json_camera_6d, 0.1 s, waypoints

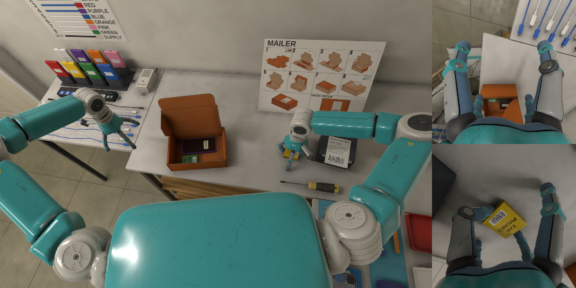R 304 32 946, 12 48 87, -93 -26 27, 50, tips 0 -31 123, 76 0 122, 0 32 123, -77 0 121. L -359 -31 910, 13 47 87, -72 -56 40, 126, tips 0 73 123, 72 0 123, 0 -73 123, -73 0 123. Base. Camera 1653, -13 -47 -87
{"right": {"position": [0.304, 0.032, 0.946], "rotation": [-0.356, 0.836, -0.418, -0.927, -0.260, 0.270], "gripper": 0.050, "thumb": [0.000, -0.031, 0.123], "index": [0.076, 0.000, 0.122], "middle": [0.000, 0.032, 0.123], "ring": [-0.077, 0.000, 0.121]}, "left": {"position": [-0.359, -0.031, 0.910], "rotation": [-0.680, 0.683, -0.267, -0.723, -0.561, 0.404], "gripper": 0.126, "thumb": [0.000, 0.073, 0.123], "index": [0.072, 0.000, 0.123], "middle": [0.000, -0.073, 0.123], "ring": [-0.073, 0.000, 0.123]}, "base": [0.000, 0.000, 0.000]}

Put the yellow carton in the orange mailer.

{"right": {"position": [0.304, 0.032, 0.946], "rotation": [-0.343, 0.841, -0.419, -0.931, -0.247, 0.267], "gripper": 0.036, "thumb": [0.000, -0.014, 0.116], "index": [0.076, 0.000, 0.122], "middle": [0.000, 0.007, 0.112], "ring": [-0.075, 0.000, 0.122]}, "left": {"position": [-0.358, -0.031, 0.910], "rotation": [-0.674, 0.691, -0.261, -0.728, -0.560, 0.396], "gripper": 0.126, "thumb": [0.000, 0.073, 0.123], "index": [0.072, 0.000, 0.123], "middle": [0.000, -0.073, 0.123], "ring": [-0.073, 0.000, 0.123]}, "base": [-0.001, 0.000, 0.000]}
